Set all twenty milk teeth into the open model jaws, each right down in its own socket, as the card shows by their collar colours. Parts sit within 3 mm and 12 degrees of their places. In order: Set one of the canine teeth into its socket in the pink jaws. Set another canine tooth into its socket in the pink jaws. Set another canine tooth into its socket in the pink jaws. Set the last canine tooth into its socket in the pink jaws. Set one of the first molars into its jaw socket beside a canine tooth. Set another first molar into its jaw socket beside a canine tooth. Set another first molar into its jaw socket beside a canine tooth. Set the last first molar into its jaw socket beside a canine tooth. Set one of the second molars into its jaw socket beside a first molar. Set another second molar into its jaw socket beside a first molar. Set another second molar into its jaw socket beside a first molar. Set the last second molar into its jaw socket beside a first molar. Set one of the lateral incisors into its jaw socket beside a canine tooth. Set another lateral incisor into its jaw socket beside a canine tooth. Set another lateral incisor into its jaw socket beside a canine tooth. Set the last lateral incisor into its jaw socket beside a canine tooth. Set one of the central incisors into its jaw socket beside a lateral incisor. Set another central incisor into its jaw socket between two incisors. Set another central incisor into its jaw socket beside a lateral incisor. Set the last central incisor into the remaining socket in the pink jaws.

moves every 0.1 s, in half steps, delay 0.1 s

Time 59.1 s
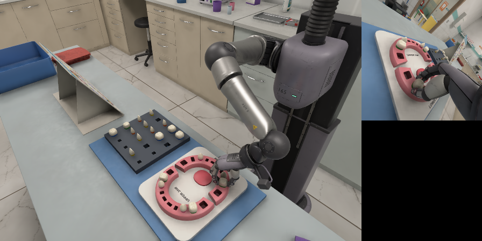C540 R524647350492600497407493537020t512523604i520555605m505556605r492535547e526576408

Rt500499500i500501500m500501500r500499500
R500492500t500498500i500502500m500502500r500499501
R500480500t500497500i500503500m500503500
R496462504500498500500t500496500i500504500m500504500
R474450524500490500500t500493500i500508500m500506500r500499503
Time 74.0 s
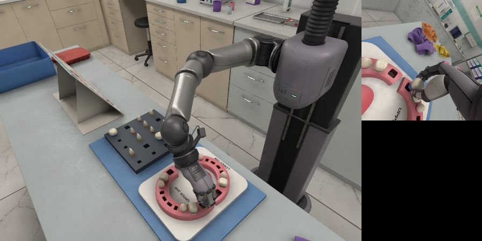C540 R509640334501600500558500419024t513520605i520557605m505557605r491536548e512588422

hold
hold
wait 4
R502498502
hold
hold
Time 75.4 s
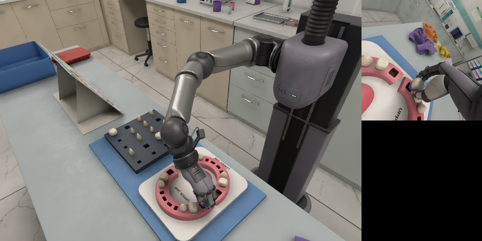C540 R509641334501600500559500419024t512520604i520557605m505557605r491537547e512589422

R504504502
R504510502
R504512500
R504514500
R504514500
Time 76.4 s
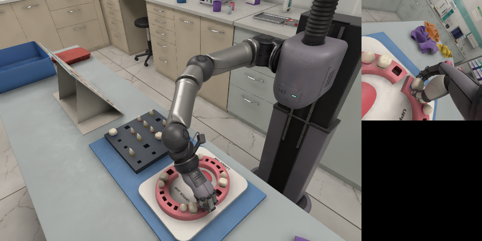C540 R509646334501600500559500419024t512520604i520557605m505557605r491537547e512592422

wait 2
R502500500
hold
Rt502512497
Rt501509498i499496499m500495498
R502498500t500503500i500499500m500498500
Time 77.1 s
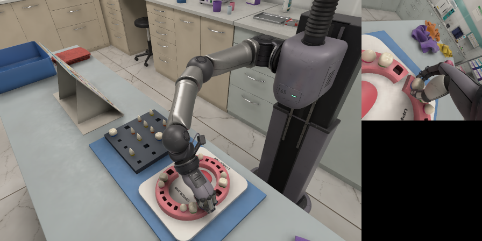C540 R509647334500600500559500419024t512520604i520557605m505557605r491537547e512592422

R502494500t500499500i500501500m500501500
Rt500498500i500502500m500502500
R502492500t500497500i500503500m500504500
R502480500t500496500i500504500m500504500
R500466504500502500500t500494500i500507500m500507500r500499504
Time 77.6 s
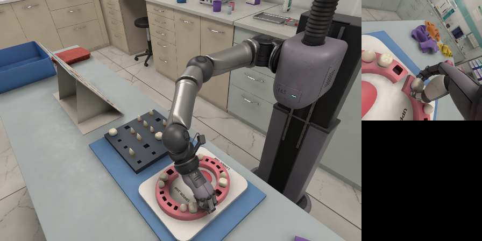C540 R509646334500600500559500419029t512517605i520559605m505560605r491537547e512592422

R490458523500516500500
R478460548500530500500r500499504
R468474569500542500500t500499500r500499504
R463484582498548500500r500499504
R462494586498550500500r500499503
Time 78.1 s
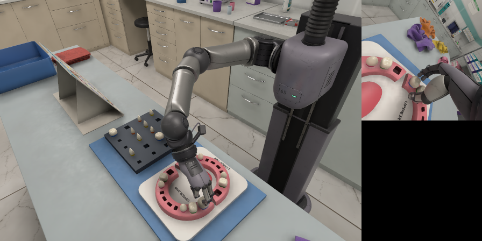C540 R506640339500600500549501413042t512512605i520566605m505567605r491535552e508586430

R460496588500550500500r500499502e479468604
R460498588500550500500
R460498586500550498500
R460498586500552500500
R460498586500552500500
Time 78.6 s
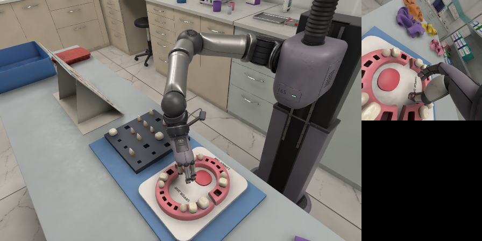C540 R498639356500600500517500401042t512512605i520566605m505567605r491534555e504579450

R460498586500552500500
R460498586500550500500e511480579
R458498586500550500500e513488577
R458498586500550500500e515494575
R458498586500552500500e517498573
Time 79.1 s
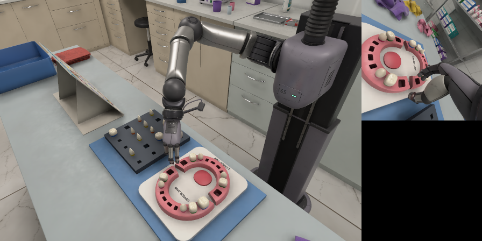C540 R489639374500600500482500402042t512512605i520566605m505567605r491534555e506574467

R460498586500552500500
R458500586502552500500
R457500584502550500500
R457504584502550500500
R459510582500550500500
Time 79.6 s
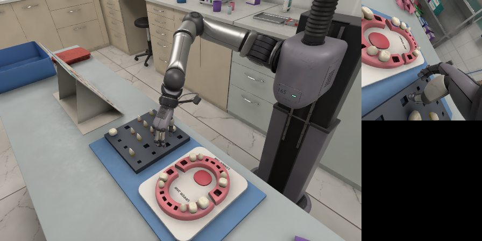C540 R480639391500600500449500414042t512512605i520566605m505567605r491534555e510574481

R465528574500548500500
R471542561500544500500
R482550540500532500500
R492546521
R497532506
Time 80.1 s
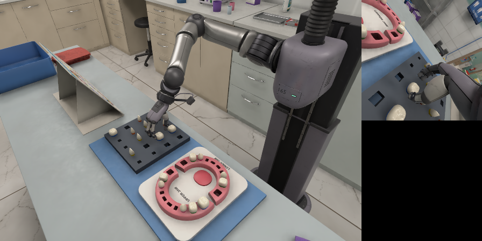C540 R474645405500600500425500434042t512512605i520566605m505567605r491534555e512579489

hold
hold
hold
R502500500
hold
hold
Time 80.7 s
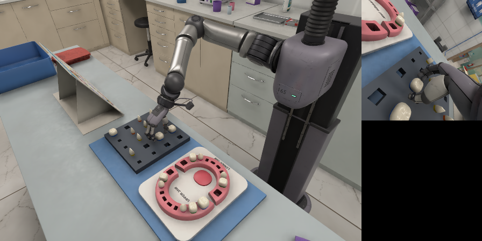C540 R473649406500600500423500436042t512512605i520566605m505567605r491534555e512580489

hold
R502502498t500505500i500495500m500495500
R502504498
Rt500505500i500495500m500495500
Rt500505500i500494500m500495500
R502500500t500505500i500495500m500495500
R502496500t500505500i500494500m500495500
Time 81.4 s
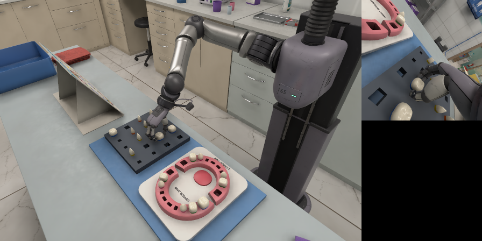C540 R473650406500600500423500436030t512517605i520560605m505561605r491534555e512580489

R502486500t500500499i500499500m500494500
R502472498t501505499i499497499m500498499
R504458496500510500500t501510498i499496499m500497498r500500498
R505448489500520502500t501514497i499495499m500496498e499490494
R508450479500532502500m500495498r500500498e494478476
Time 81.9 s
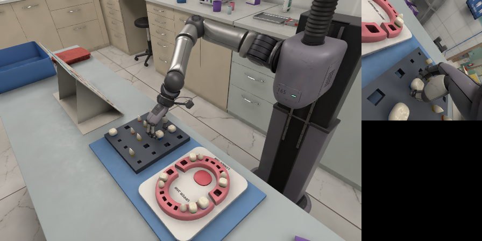C540 R473647406500600500423500437026t513519605i520557605m505557605r491534555e512579489

R511458467500542500500i499493498m500494498r500500498e488468457
R514468457500546500500r500500498e484460437
R516476452500550500500r500500498
R515480448502550500500
R515484448502550500500r500500498
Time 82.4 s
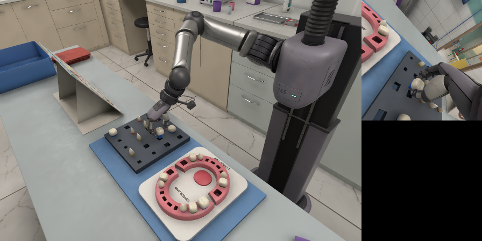C540 R475639400500600500409500459024t512520604i520556605m506557605r491534551e510573481

R515488446500550500500
R517492446500550502500r500501498
R517496446500550502500
R517496446500550502500
R519498446500550500500r500501498e501496405
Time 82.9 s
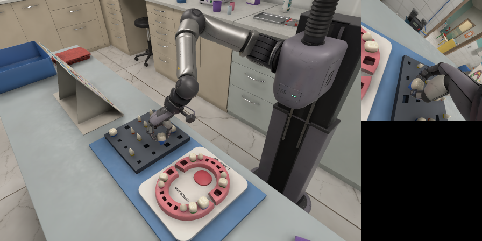C540 R477637390500600500400500492024t512520604i520556605m506557605r491535549e508567463

R519498446500550500500e506500407
R519500446500550500500e508508409
R519500448500550502500
R519498446500550502500
R519498446500550502500
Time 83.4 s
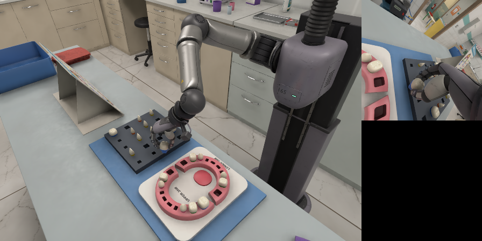C540 R480637379500600501404500527024t512520604i520556605m506557605r491536547e509567444

R517498446500550500500
R517500448500550500500
R517502448500548500500
R518508450500548500500
R516514460500540500500
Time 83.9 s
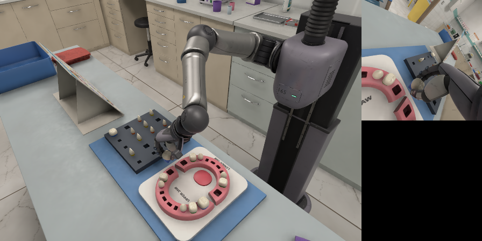C540 R483637369500600501418500558024t512520604i520556605m506557605r491536547e514570426

R512520473498530502500
R509516487498518502500e508524475
Re499518490
hold
hold
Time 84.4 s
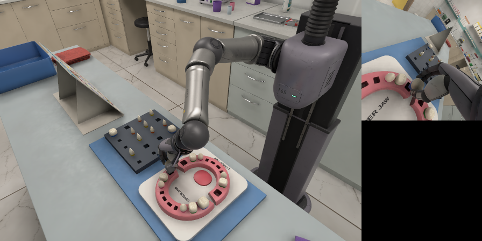C540 R485640363500600500431499573024t512520604i520556605m506557605r491536547e517576417

R502498500500500500500
hold
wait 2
R498500500496500498500
R496502500491500495500
R496508500489500495500
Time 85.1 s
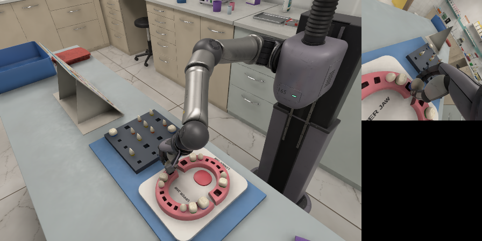C540 R485641363500600500432500573024t512520604i520556605m506557605r491536547e517576417

R498510502
R502514500
R502514500
R502514500
R502514500
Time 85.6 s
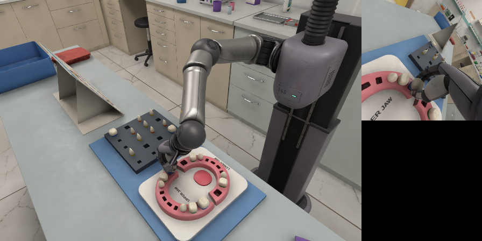C540 R484643363502600496432505573024t512520604i520556605m506557605r491536547e516577419

R502514502
R502514502
R502512502
R502508500
Ri500495499m499494498r500501500
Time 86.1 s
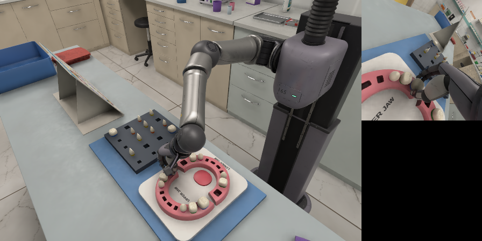C540 R484646363502600496432505573024t512520604i520556605m506557605r491536547e516578418

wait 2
R502498500t500508499i499497499m500496499
R502496500t500502500i500499500m500499500
Rt500499500i500501500m500501500
R502492500t500498500i500502500m500503500
R502480500t500497500i500504500m500504500
R502466504500498502500t500495500i500507500m500506500r500499501
